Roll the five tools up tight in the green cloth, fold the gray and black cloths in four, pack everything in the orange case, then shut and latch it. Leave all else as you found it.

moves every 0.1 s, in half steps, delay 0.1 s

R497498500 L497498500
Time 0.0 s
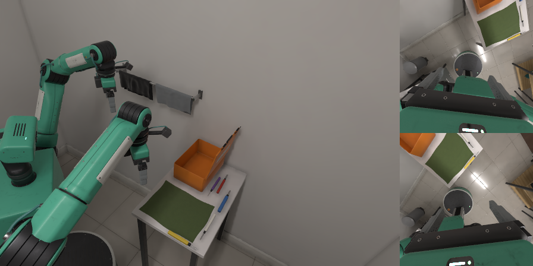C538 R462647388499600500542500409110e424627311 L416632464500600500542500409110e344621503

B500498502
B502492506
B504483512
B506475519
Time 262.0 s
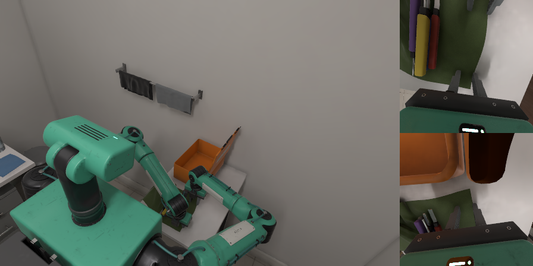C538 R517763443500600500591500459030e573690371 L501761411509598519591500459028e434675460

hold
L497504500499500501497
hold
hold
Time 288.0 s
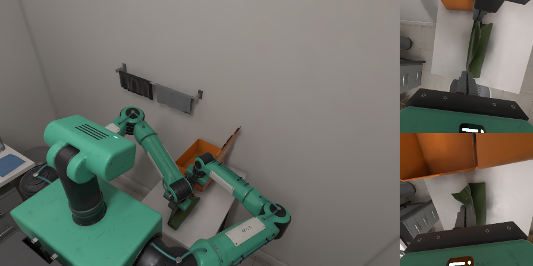C538 R511736445477597512585525454002e580675368 L494727413490593535585526455002e438648459

R524504487504500510500e522514460 L531506480504500510500
R524508487504500510500e518514464 L529510481506500508500
R521510487506500508500 L529514481506500508500
R521512487506500508500 L529516481504500510500
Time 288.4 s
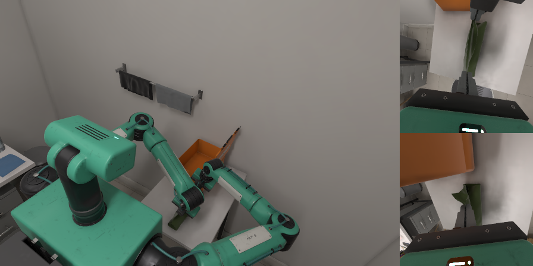C538 R516738442470594516583534456002e585677359 L501729409483591539583534456002e449649452

R521512487506502508500 L528518482504502510500
R520516488506502508500 L527522484504502507500
R517518491504500510500 L522524485504500507500
R515518493506500511500 L521526487506500508500
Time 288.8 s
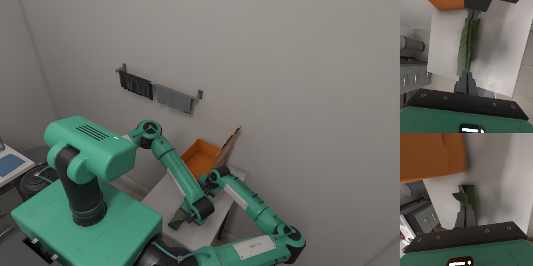C538 R521741440464591519580541457002e588680351 L508734405477588542580542457002e458653444

R515518490506500508500 L521526487506500508500
R510510493504500504500 L513516490
R501502499
hold
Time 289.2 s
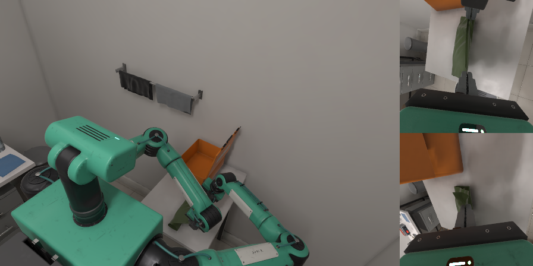C538 R525744438459588522578547458002e590684345 L512738403472585545578547459002e464657438

hold
R497498500
hold
R499498499
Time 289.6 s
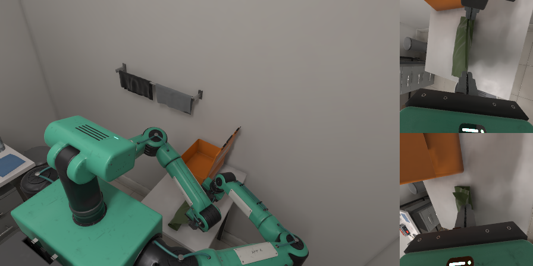C538 R524744438459588522578547458002e590684345 L512738403473585544578547458002e464657438

R501502496502500504500 L501504496502500504500
R506506494503500506500 L507512493503500506500
R508510494504500507500 L510514493503500506500
R508510494504500507500 L510514493503500506500
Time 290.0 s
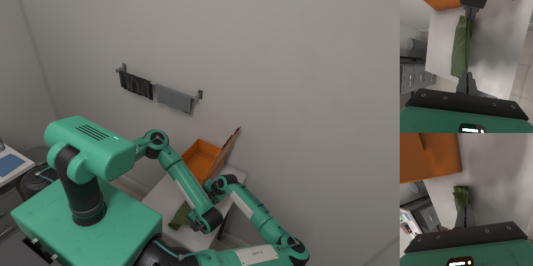C538 R525745437456587523576550459002e590685343 L513740403470584546577550459002e466658436

R508508494503502506500 L510514493503502506500
R508508494503502506500 L508514494504502507500
R506510494503500506500 L506514494503500506500
R503512497503500506500 L503516494502500504500e503532491
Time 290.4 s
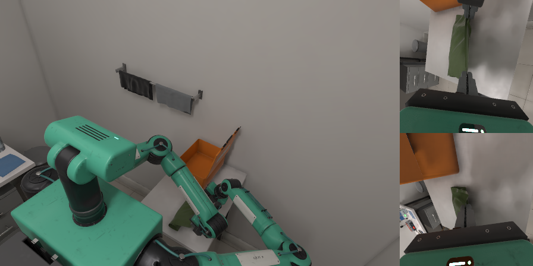C538 R528748436452584525574554460002e591687339 L515744401466581548573555460002e470661431

R500512500504500504500 L503516497502500504500e497544497
R499512499503500503500 L501516499503500503500e498548496
R500512497503500503500 L501516496503500503500e500546494
R501508499503500503500 L501514496503500503500e500542492
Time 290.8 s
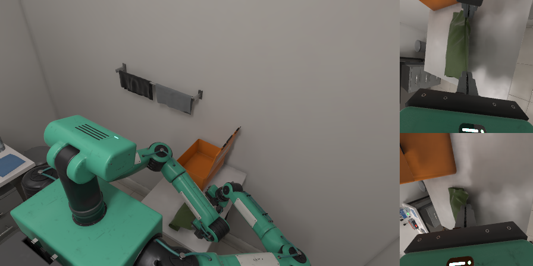C538 R528751436449582527572557461002e590689337 L516748401463579549572558461002e470669429

R499504499 L500508497e496530496
Le499512499
R497500500500500500500
hold
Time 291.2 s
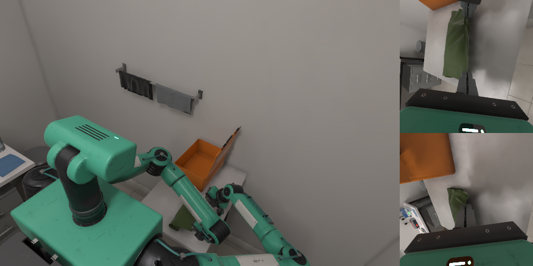C538 R528752436448581528571559462002e590690336 L517750401462578550571559462002e470675428

hold
hold
hold
R494498500 L496498499
R493498502 L494498500
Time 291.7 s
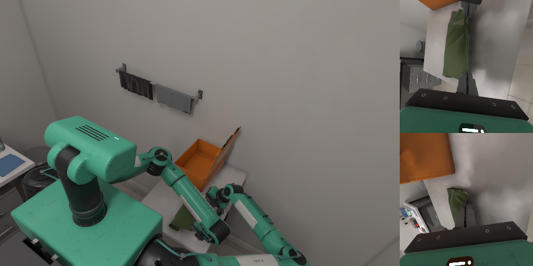C538 R529752436448581528571559462002e590690336 L517750401462578550571559462002e470675428

L494498500
hold
hold
R500502497 L499502499
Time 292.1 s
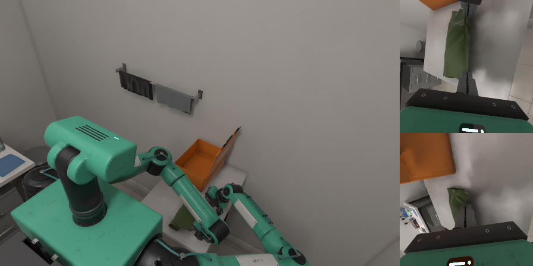C538 R528752436448581528571559462002e590690336 L516750401462578550571559462002e470675429

R503506497 L500508497
R503510497 L500512497
R503510497 L499512499e498516496
R503508497 L499510499e497520497
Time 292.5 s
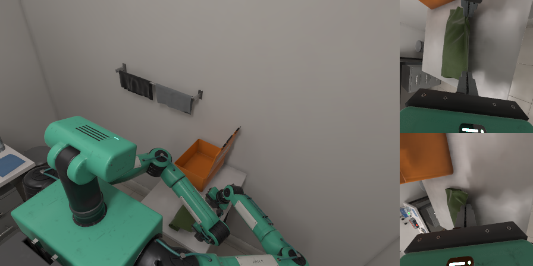C538 R529754435448581528571559462002e590691336 L517752401462578550571559462002e470676428

R503508497 L499510499e498520496
R500510497 L499510499
R497510500 L497510500
R494512500 L496512499
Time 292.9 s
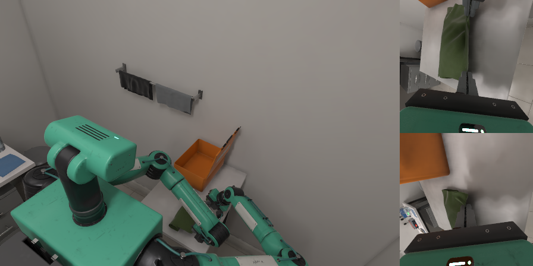C538 R530757435448581528571559462002e590692335 L517755401462578550571559462002e469680428

R494510500 L496512499
R496510502 L494510500
R496510502 L496508502
L497506500
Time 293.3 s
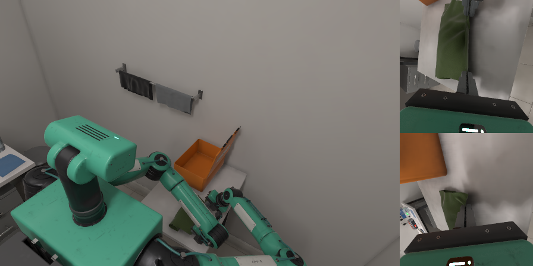C538 R529760435448581528571559462002e589693336 L516758401462578550571559462002e469681427

hold
R499498499
hold
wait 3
R497498500500502500510 L497498500500500500510
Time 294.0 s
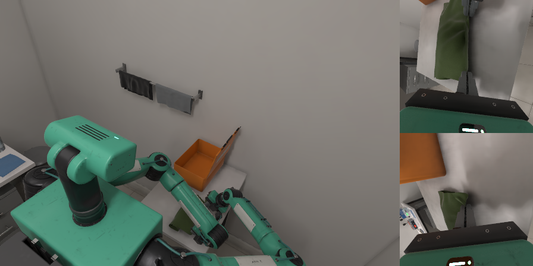C538 R529760435448581528571559462002e589694336 L516758401462578550571559462002e469682427

R497496500500502500512 L497496500500500500512
hold
hold
hold
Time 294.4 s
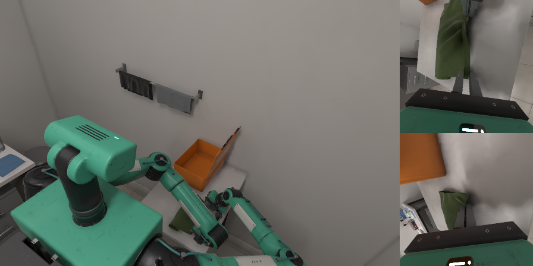C538 R529760435448581528571559461002e589694336 L516758401462578550571559462014e469682427

hold
hold
R500498497 L499498499500500500503
R510494493
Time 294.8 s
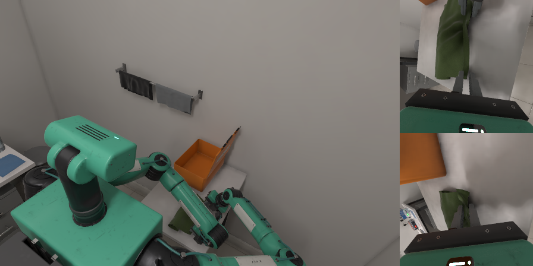C538 R529760435448581528571559461014e589694336 L516758401462578550571559462014e469682427

R517490488
R513492490500500500503e505490491
R501496496500500500503
hold
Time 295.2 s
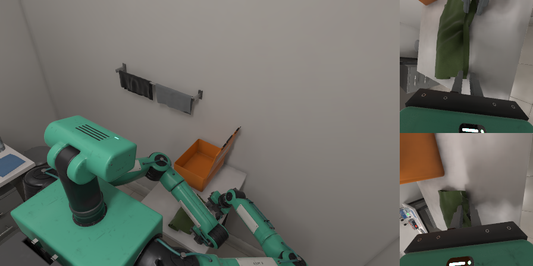C538 R532759434448581528571559461017e590692333 L516758401462578550571559462017e469682427

R497498500
hold
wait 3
R496486499497500492519 L472474506494500489503
R493472499494500486525 L447448512487500479500
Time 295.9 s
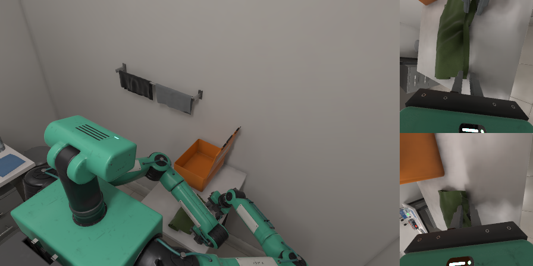C538 R532759434448581528571559461017e590692333 L516758401462578550571559462017e469682427

R489466500491500483500 L437440517485500475500e437448589
R490468499490498482508 L437440514487498476500e435440579
R493468496491498483500 L438440513487498476500e431446572
R493468496491500483506 L441440513487500476500
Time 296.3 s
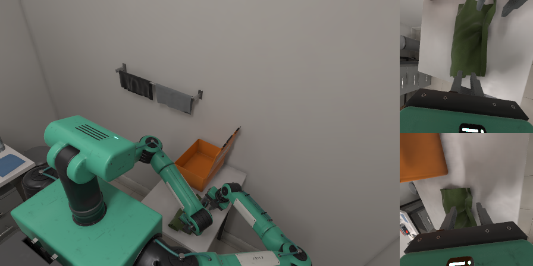C538 R531753434458588523577547458048e591686338 L504746404477588542580542457020e456671445

R491470497491500483500 L439442514487500476500
R492466500491500483506 L438440516485498475500
R490468499490500482500 L438442513484498476500
R489472497491498483505 L438444516485500478500
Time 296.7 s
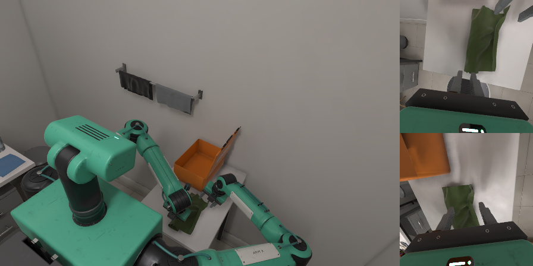C538 R530746433470594517583535455060e591681344 L492733407495594533586521453020e438663459

R477486495493498485500 L435464524490500482500
R466498492494500486505 L430484533493498485500
R457504492493500487500 L426494537493500487500
R457504492493500487505e481496543 L426496537493500487500
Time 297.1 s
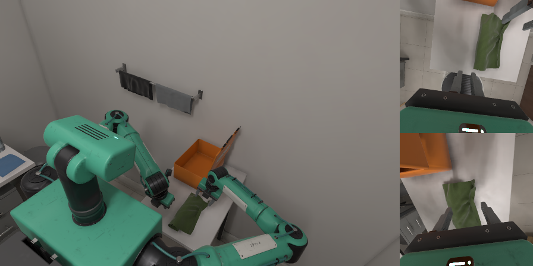C538 R525743432481598511586522454070e588678351 L478725413510596524588503453020e414660469

R457504492494500489500e478492546 L426496537493500487500
R457506492494500489505 L426494537493500487500
R459506491493500487500 L429494537493500487500
R463504492494500489500 L447496529493500490500
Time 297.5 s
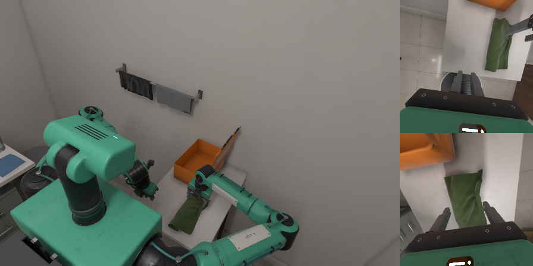C538 R516744431490599506588512453080e584677361 L461724421520596519588492453020e383661472

R477502495497500494500 L473498513
hold
R503500497500500500500
hold
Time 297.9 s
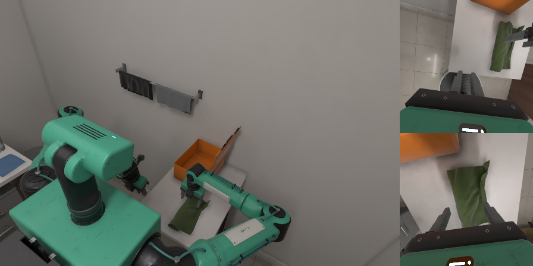C538 R511745430495600503588505453080e581677366 L454724425524596516587486453020e367661470

hold
hold
R487510496500500497497
R476524493497502494494
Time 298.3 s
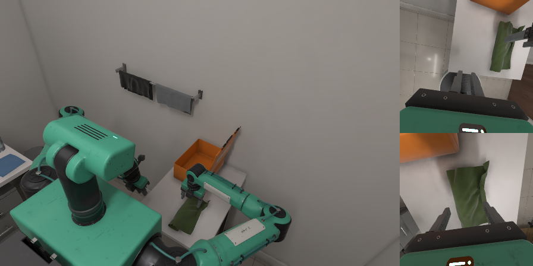C538 R511745430495600503588505453080e581677366 L454724425524596516587486453020e367661470

R470530494496502493500
R473530494497500494495
R483526495
R494522497
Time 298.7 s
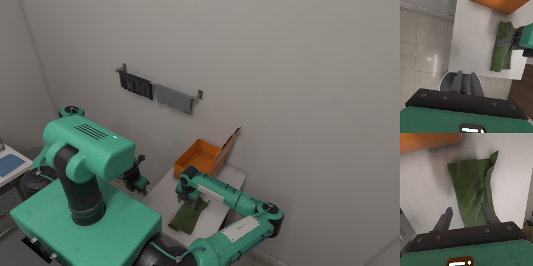C538 R505751429500600500588500453069e576680371 L454724425524596516587486453020e367661470

R500522497500500500500
R500522497
R500520497
R499520499
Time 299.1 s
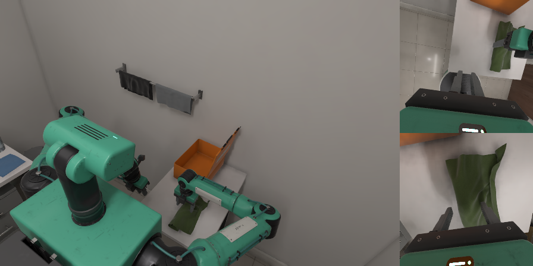C538 R505757429500600500588500453069e575683372 L454724425524596516587486453020e367661470

R499520499
R500520500
R500512500
Re499496504
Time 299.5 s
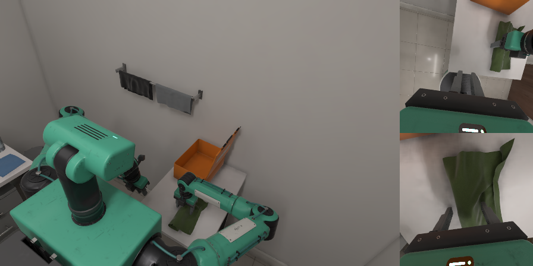C538 R505762429500600500588500453069e574686371 L454724425524596516587486453020e367661470

hold
hold
hold
R500498497
R501498496
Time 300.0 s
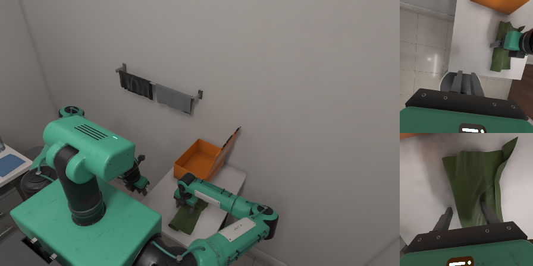C538 R505762429500600500588500453069e574685372 L454724425524596516587486453020e367661470

hold
hold
hold
R503502497500500500497
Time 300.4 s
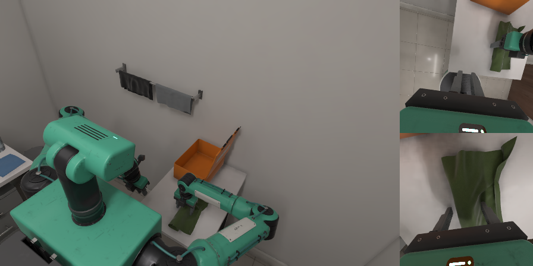C538 R505762429500600500588500453069e574685372 L454724425524596516587486453020e367661470

R506504497
R504502496500502500497
hold
R501498499500500500497
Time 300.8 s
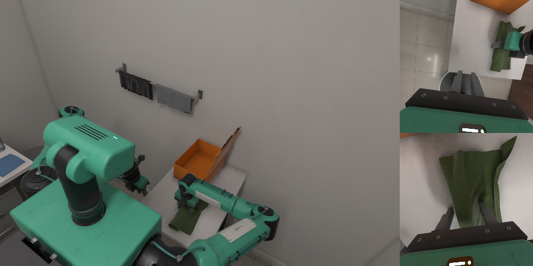C538 R505763429500600500588500452063e575686371 L454724425524596516587486453020e367661470

R501498499
R500498497500500500497
hold
R499500499500500500497
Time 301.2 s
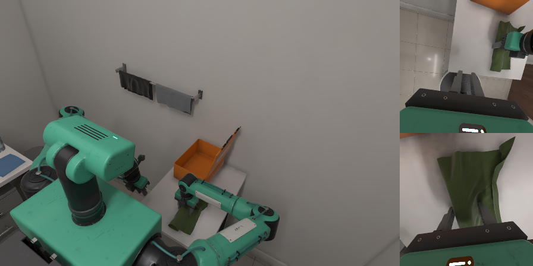C538 R506763429500600500588500452057e575686371 L454724425524596516587486453020e367661470

hold
R500498497500500500497
hold
R501498499501500501497
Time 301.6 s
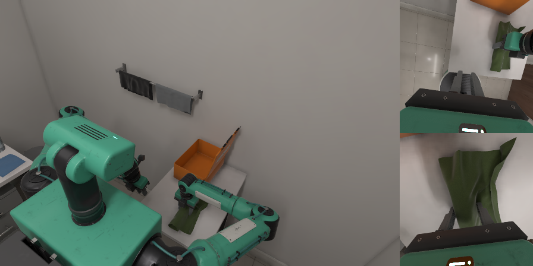C538 R506763429500600500588500452052e575686371 L454724425524596516587486453020e367661470

hold
R499498499500500500497
hold
R500498497500500500497
